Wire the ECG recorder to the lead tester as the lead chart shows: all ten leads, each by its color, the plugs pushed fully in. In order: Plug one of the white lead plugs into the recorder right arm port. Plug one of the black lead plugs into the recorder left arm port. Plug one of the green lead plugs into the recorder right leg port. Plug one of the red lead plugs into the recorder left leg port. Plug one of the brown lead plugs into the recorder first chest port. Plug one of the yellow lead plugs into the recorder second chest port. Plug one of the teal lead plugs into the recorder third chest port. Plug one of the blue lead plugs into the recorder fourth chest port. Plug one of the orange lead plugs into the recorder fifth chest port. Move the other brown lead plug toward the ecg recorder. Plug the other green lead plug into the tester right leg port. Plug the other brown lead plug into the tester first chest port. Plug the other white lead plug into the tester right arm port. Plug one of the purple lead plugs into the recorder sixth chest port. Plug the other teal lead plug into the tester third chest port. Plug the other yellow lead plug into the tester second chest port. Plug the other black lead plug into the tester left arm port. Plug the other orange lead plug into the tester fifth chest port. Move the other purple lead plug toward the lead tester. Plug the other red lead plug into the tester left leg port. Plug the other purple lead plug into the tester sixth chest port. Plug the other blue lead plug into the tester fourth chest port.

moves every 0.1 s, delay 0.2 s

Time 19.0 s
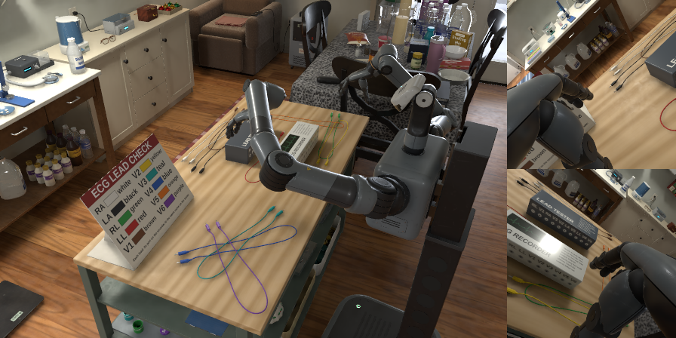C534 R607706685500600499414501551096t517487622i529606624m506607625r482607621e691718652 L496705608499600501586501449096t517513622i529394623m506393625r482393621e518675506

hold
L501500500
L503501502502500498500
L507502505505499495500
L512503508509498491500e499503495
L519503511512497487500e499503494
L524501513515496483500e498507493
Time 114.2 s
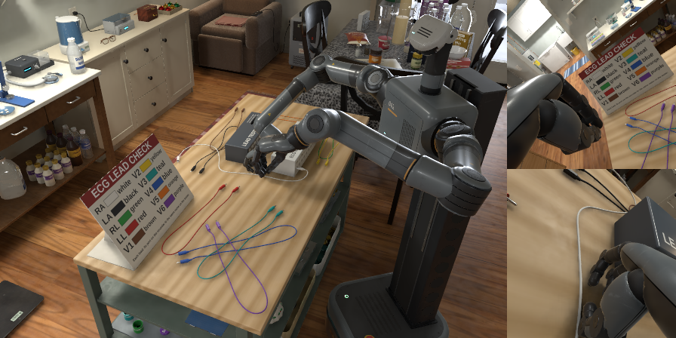C534 R505777650515599493427516567011t517527608i526566609m506544575r487540566e572673683 L510670505481598505594520471000t516458622i524447625m506449624r487448621e618651452

R505502488500500499500
R506501485
R506501482
R506501480i500500501
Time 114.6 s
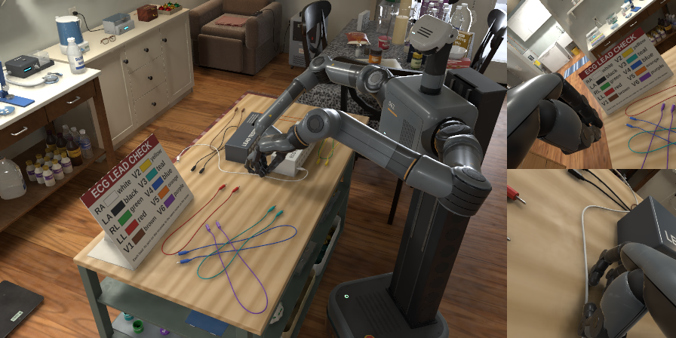C534 R507777647515599493427516567011t517527608i526566608m506544575r487540566e571674682 L510670505481598505594520471000t516458622i524447625m506449624r487448621e618651452

R507501479
R508501477
R510501476
R512501477 Lt500500499i500502499
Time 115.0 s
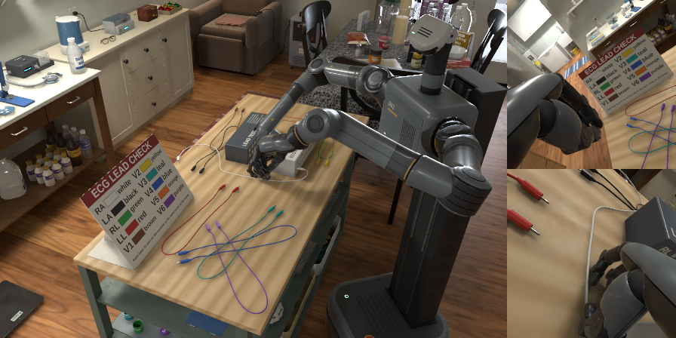C534 R509777638515599493427516567011t517527608i526565609m506544575r487540566e569675681 L510670505481598505594520471000t516458622i524447625m506449624r487448621e618651452

R514501478
R515501480
R516501479
R518501478499500500500 Li500502500
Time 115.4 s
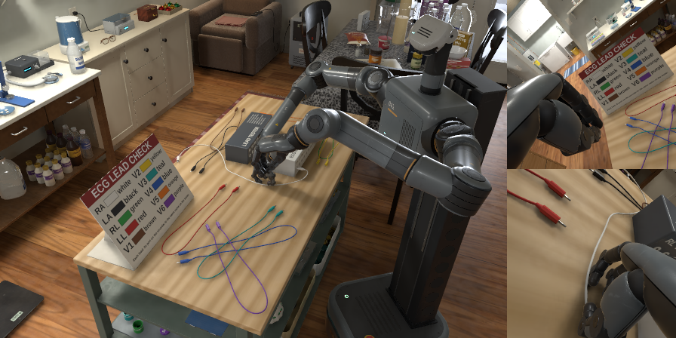C534 R515777629516599494427516567011t517527608i526565609m506544575r487540566e567678678 L510670505481598505594520471000t516458622i524447625m506449624r487448621e618651452

R519501477
R519501477
R520501476
R521501474 Lt500499500i500502499
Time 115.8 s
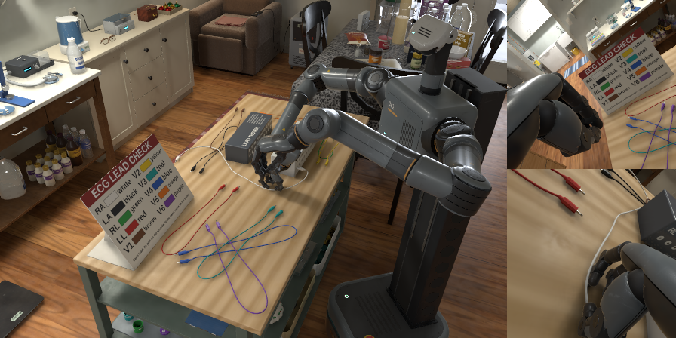C534 R521777621515599493427516567011t517527608i526566609m506544575r487540566e566680676 L510670505481598505594520471000t516458622i524447625m506449624r487448621e618651452

R521501474
R519501475
R519501477
R519501477
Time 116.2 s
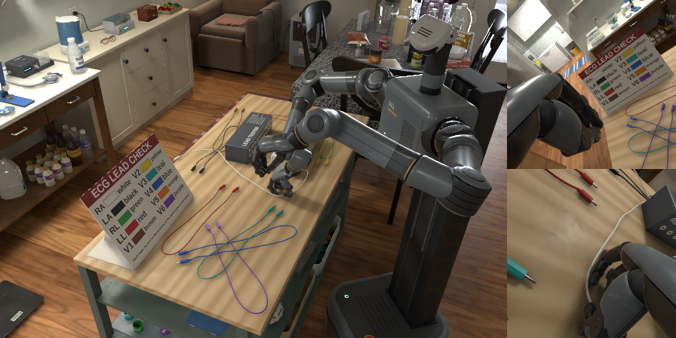C534 R531777609515599493427516567011t517527608i526566609m506544575r487540566e563684672 L510670505481598505594520471000t516458622i524448625m506449624r487448621e618651452

R520501476
R521501474
R516501480
hold
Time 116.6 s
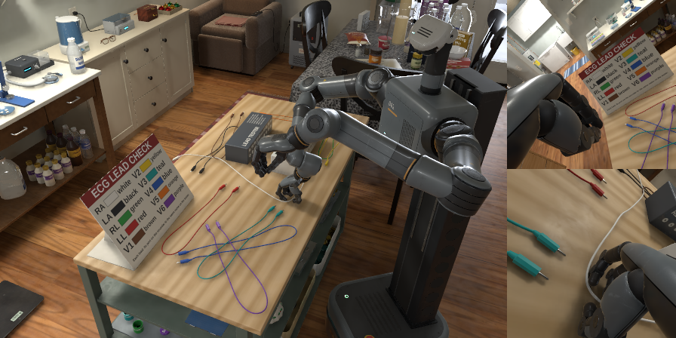C534 R539777599515599493427516567011t517527608i526566609m506544575r487540566e561689667 L510670505481598505594520471000t516458622i524448625m506449624r487448621e618651452

R502501498
hold
hold
hold
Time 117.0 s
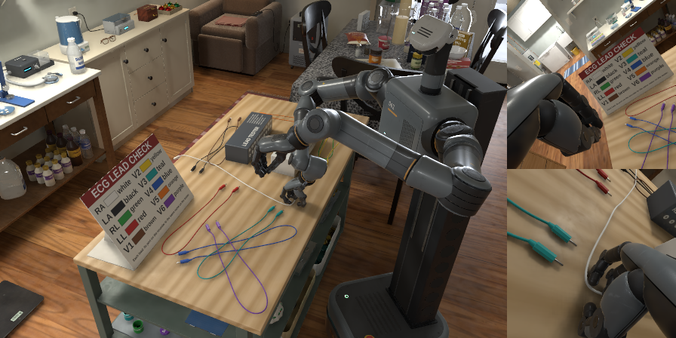C534 R542777596515599493427516567011t517527608i526566609m506544575r487540566e560691664 L510670505481598505594520471000t516458622i524448625m506449624r487448621e618651452

hold
hold
hold
hold
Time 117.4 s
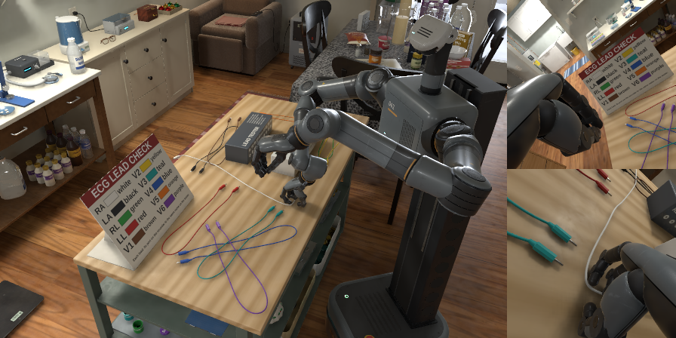C534 R542777596515599493427516567011t517527608i526566609m506544575r487540566e560691664 L510670505481598505594520471000t516458622i524448625m506449624r487448621e618651452

hold
hold
hold
hold
